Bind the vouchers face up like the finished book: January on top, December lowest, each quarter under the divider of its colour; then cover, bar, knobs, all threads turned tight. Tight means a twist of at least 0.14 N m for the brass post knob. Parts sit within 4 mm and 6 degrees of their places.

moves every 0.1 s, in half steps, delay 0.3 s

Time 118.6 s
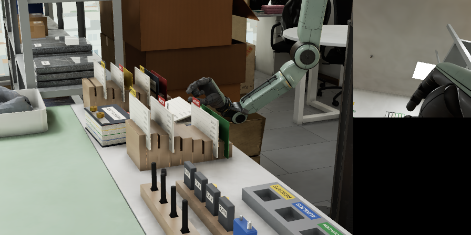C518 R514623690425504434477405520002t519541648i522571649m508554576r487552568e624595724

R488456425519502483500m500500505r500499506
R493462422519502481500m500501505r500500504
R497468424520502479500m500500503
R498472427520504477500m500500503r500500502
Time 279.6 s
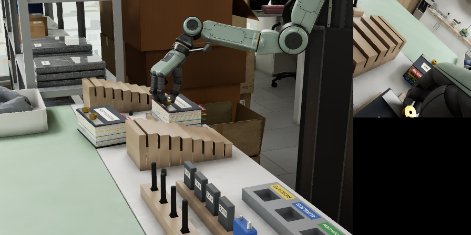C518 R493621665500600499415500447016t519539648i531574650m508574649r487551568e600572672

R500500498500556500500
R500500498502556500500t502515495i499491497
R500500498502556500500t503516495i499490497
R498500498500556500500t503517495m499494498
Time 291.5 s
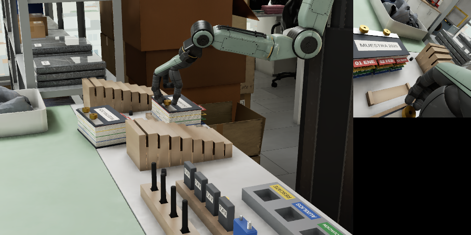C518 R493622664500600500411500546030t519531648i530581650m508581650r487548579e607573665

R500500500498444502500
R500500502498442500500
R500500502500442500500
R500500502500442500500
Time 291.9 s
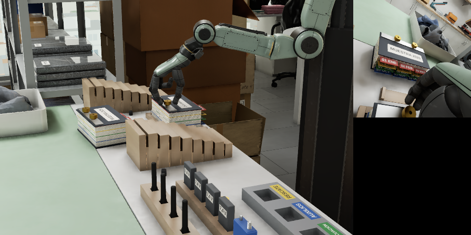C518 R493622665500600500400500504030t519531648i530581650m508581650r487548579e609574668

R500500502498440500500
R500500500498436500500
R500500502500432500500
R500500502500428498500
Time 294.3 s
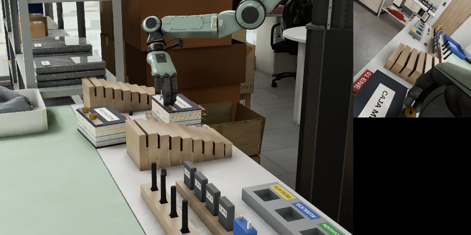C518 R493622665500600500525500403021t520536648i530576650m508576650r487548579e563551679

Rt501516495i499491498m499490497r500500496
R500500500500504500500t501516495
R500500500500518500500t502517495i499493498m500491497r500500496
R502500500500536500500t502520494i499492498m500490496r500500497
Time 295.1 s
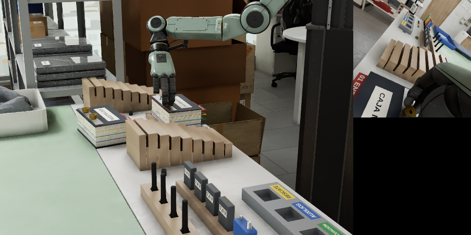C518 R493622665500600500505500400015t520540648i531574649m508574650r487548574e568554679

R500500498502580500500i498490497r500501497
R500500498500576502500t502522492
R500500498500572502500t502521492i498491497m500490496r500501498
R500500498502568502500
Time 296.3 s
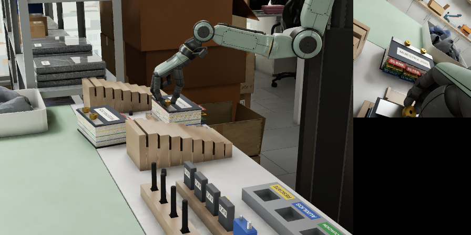C518 R493622665500600500400500497015t520540648i531574649m507573649r486552567e608574669

R498500500500558498500
R498500500502560498500t501521492i499491497
R498500500502562498500
R498500500500568500500
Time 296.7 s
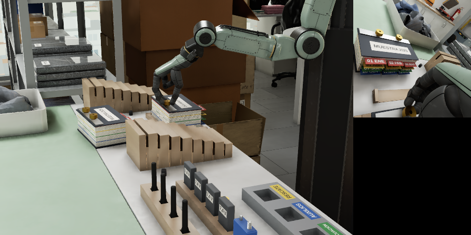C518 R493622664500600499408500540015t520540648i530574649m507573649r486552567e609574666

R498500500500572500500t501522492i498491497
R498500502500578498500t502523492m500489495
R498500502500582498500t502524492i498490497
R498500502500584498500
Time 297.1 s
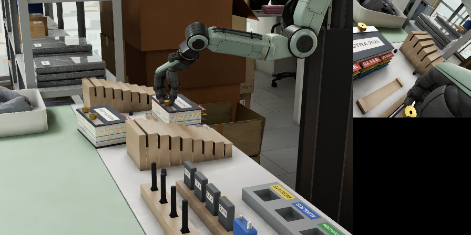C518 R493622664499600500439500579015t519540648i531574649m507573649r486552567e601572662

R498500502498584498500t502523491
R500500502499574496500
R500498502499562496500t502522492i499491497
R500498502500540498500
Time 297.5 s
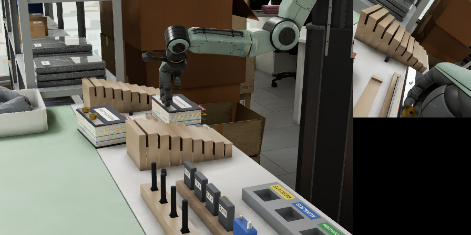C518 R493622664499600500496500600015t519540648i530574649m508573649r486552567e585565656

hold
R502498500498502498500
hold
Rt502517495i499494498m500492497
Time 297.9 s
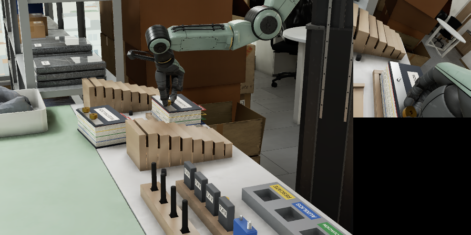C518 R492622664499600501534499594015t519540648i531573649m508573649r486552567e570555653

Rt502514496i499496499m500493498
Rt501509497i499497499m500496498
Rt500502500i500499500m500499500
R500500502500498500500t499500500i500500499m500500499
R500500502500494500500t499500500i500501500
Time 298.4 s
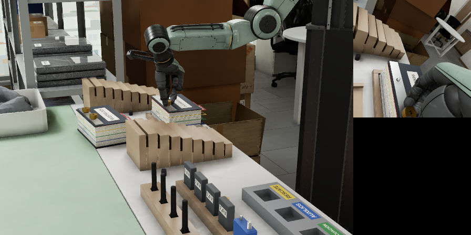C518 R492622664500600500534500594015t519539648i531574649m508574650r486552567e569555653

R502500500500488500500t500500499m500501500
R502500500500474500500t500500499i500501500m500501500
R500500500500456500500t500497499i500504500m500504500
R500500498500436500500i500503500m500505500
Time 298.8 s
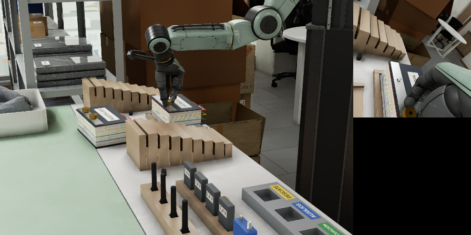C518 R492622664500600500531500595019t519537648i531575649m508575649r486552567e570555653

R502500498500424502500t500497500i500502500
R504500501500418502500r500498503
R502500500500418502500t501498501i500501501r500499506
R502500500500422502500i500502501r500499506
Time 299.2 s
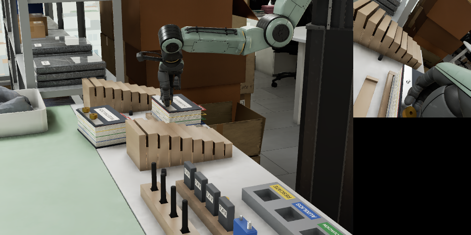C518 R492622664501600500492500600025t519534647i531578649m508579649r486552567e580562655

R502502500500426502500r501499507
R500502500498432502500r501499506
R500500500498436500500i500501500r501498505
R502500500500438500500r500499503
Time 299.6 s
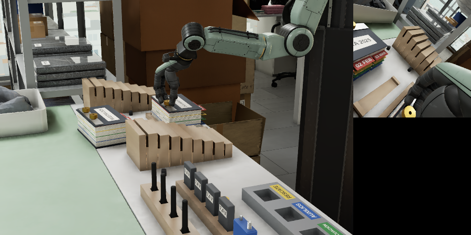C518 R493622664501600500437500577028t519532648i531579650m508580650r486551573e597571660

R502502502500440502500r500499502
R500500502498444502500
R500500500498446502500
R500500500498444500500
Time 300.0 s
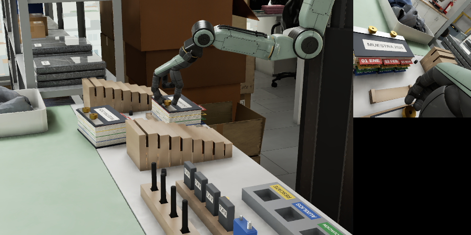C518 R493622665501600501407500538029t519532648i531580650m508580650r487549579e607574665

R500500502498444500500
R500500502498444500500
R500502500500442500500
R500500500500440500500
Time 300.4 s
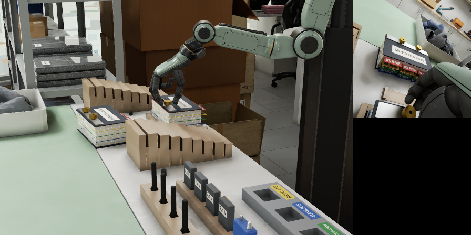C518 R493622665500600500400500496029t519532648i531581650m508580650r487548580e609574668

R500500502498440500500
R500500502498436500500
R500500502500430500500
R500500502500426500500
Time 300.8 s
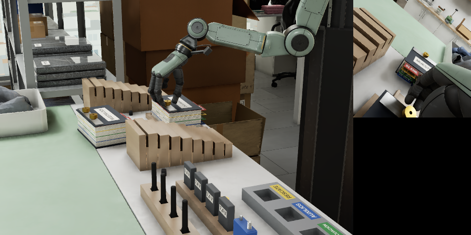C518 R493622665500600500412500452029t519532648i531581650m508580650r487548580e603573671

R500500500500422498500
R498500502500418498500
R498498502500416498500
R500498500500422498500
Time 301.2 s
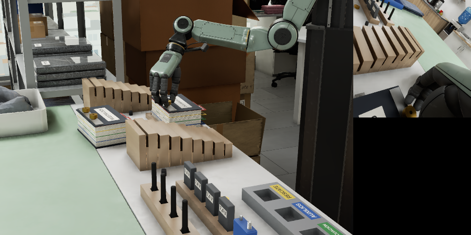C518 R493622665499600500449500414029t519532648i531581650m508580650r487548580e591568676

R500498500500432498500
R500498500500450498500
R500498498500474498500
hold
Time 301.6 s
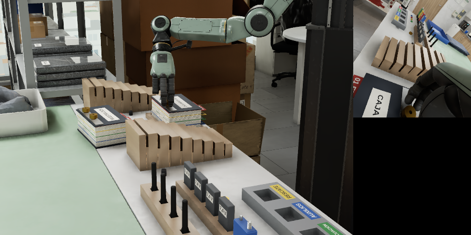C518 R493622665499600500507500400029t519532648i531581650m508580650r487548580e572557679

hold
Ri500499500
Rt500504500i500496500m500496500
Ri500495500
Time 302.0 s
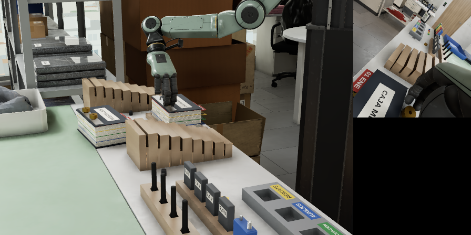C518 R492622665500600500525500403029t519532648i531581650m508580650r487548580e563551679

Ri500495500m500496500
Rt500503500i500495500m500496500
Rt500503500m500496500
Rt500500501i499500500
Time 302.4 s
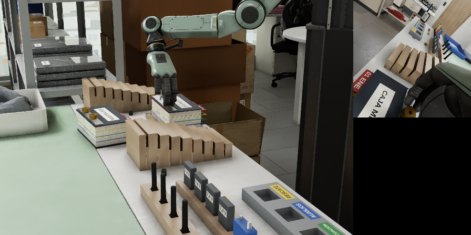C518 R493622665500600500525500403022t520535648i531576650m508576650r487548580e563551679

Rt501510497i499494498m500496498r500500499
R500500502500502500500t502523492i498488495m500491495r500500496
R500500502500514500500t502520493i499489496m500492496
R500500500500532500500t502518495i498489497m500491497r500500496
R502500500500552500500t502517495r500500497
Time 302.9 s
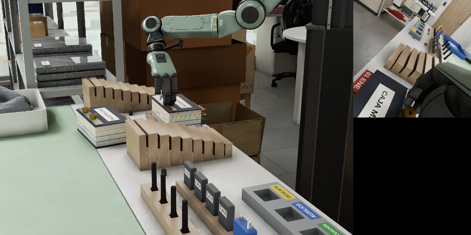C518 R493622665500600500524500403018t519537648i531574650m508574650r487548579e563551679

R502500500500570500500r500500497
R502500500502578500500t503519494i498488496m499491496r500500497
R502500500502582502500r500501497
R502500500500582502500r500501497
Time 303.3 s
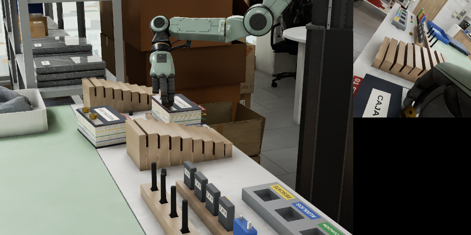C518 R493622665501600500494500400016t519538648i531574650m509573649r487549574e571556679

R502500500500578502500t502518494i498489497r500501497
R502500500502572500500m500492497r500501497
R500500500502568500500t502517495
R500500498500564500500r500501498
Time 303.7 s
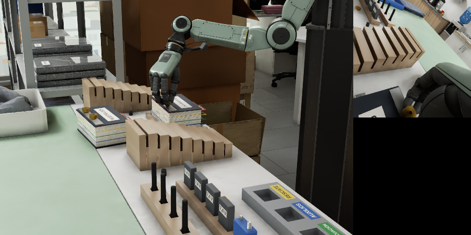C518 R493622665500600499438500422016t519538648i531573650m508573649r487549570e590568676

R502500498500562502500t502516495i498490496m499493497r499502499
R502502500502560500500t502515495i498491497
R500502500502556500500m500494497
R500500498502556500500m500493497
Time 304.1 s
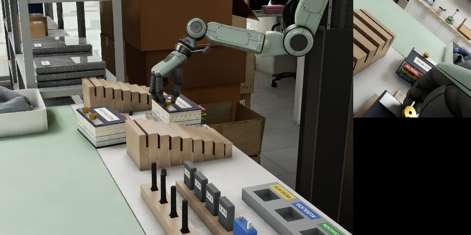C518 R493622665501600499407500462016t519538648i531573650m508573649r487551568e602572671

R500500498502556500500t502518495i498490497
R500500498502556500500t502519494i498488496m500492497
R500500498500556500500
R500500500500558500500
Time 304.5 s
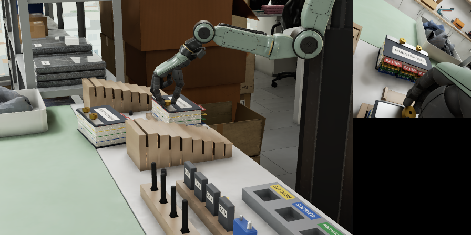C518 R493622665500600499400500506016t520538648i531574650m508573649r486552567e609574668

R500500498500560498500i498489496m499492497
R500500498500560498500
R498500498500566498500t502518495i498489497
R498500500500572498500
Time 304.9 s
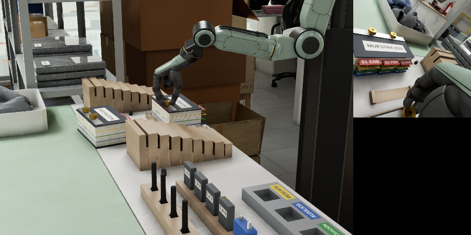C518 R493622665499600499412500548016t519538648i531573650m508573649r486552567e608574665

R500500500502576498500
R498500500500580498500t503516495i498491497m500494498
R498500500500582498500t502515496
R498500500500582498500t502513496i498492497m500495498
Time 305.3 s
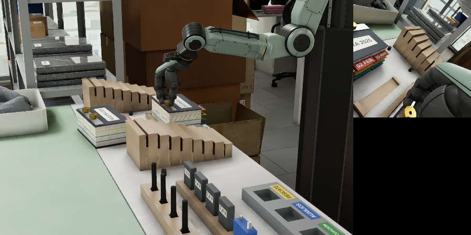C518 R493622665500600499448500585016t519538648i532573650m508572649r486552567e598571661

R498500500500576498500
R498500500500564500500t502512496m500496498
R500500500498542500500t502513496i498493498
R500500500498518498500t502514496i498492498m500494498
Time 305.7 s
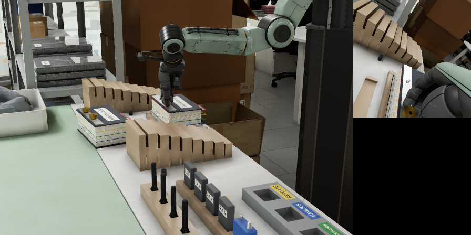C518 R493622664500600500507500600016t520538648i531573650m508573649r486552567e580563655

hold
Rt502513496m500495498
Rt502512497i499492497m500496498
R500500500t501506499i499496499m500498499
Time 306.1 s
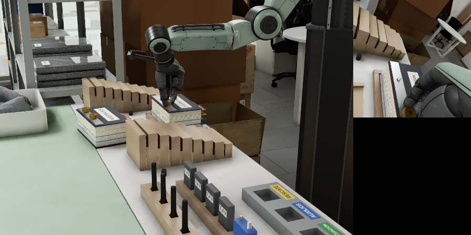C518 R492622664500600500533500594016t520538648i531574650m508573649r486552567e570555653

Rt499500500i500501500m500500501
R500500500500496502500t500499500m500501500
R500500500500494502500i500501500
R500500500500484500500i500501500m500501500
R500500500500470500500t500499500i500502500m500502500
R500500498500450500500t500495500i500505500m500506500r500499501
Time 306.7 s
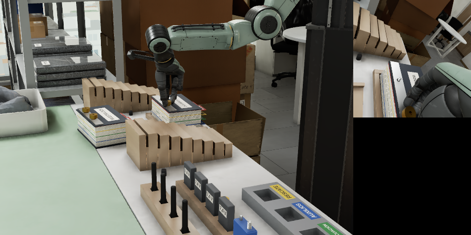C518 R492622665500600500531500595019t519536649i531575650m508574650r486552567e570556653

R502500498500432500500t500494500i500505500m500507500r500498505
R502500500500422500500t500496500m500506500r501497508
R502500500500418502500t500499500m500502500r501497508
R502500500500420502500t500501500m500499500r500499506
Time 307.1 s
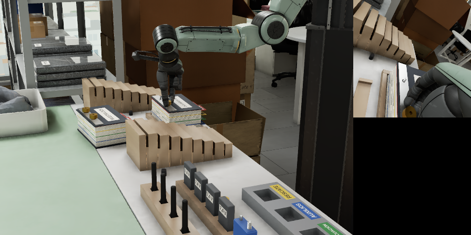C518 R492622664500600500508500600023t519535649i531577650m508577650r486552567e577561654

R502502500500424502500r500500504
R502502502500428502500r500500503
R502500502498434502500
R500500500498436502500
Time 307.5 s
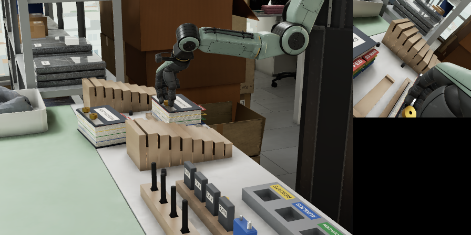C518 R493622664501600500450500587031t519531648i531581650m508582650r487548576e595570659

R500500500500438502500
R502502500500442500500
R500502502498446500500
R500500502498446502500
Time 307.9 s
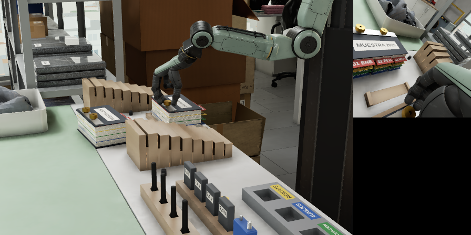C518 R493622665500600500413500549030t519532649i531581650m508580650r487548579e606573664

R500500502498444502500
R500500502498444500500
R500500502500444500500
R500500502500442500500
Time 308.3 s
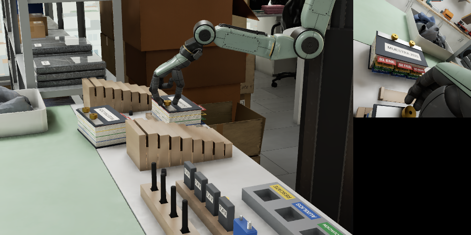C518 R493622665500600500400500508030t519532649i531581650m508580650r487548579e609574667

R500500502500440500500
R500500502498438500500
R500500502498434500500
R500500500500430498500
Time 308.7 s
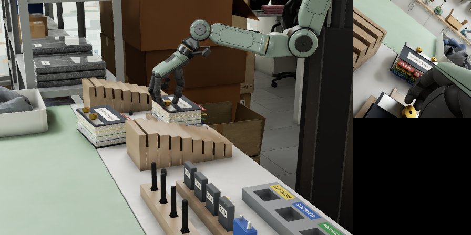C518 R493622665500600500406500465030t519532649i531581650m508580650r487548579e605573670

R500500500500426498500
R498500502500420498500
R498500502500418498500
R500498500500418498500
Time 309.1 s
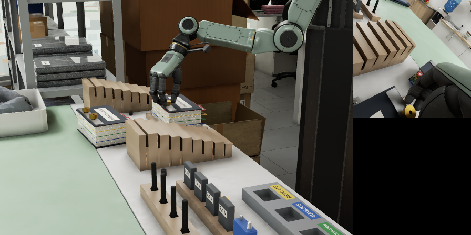C518 R493622665500600500435500424030t519532649i531581650m508580650r487548579e593569675

R500498500500424498500
R500498500500436498500
R500498500500458498500
R500498500500482498500
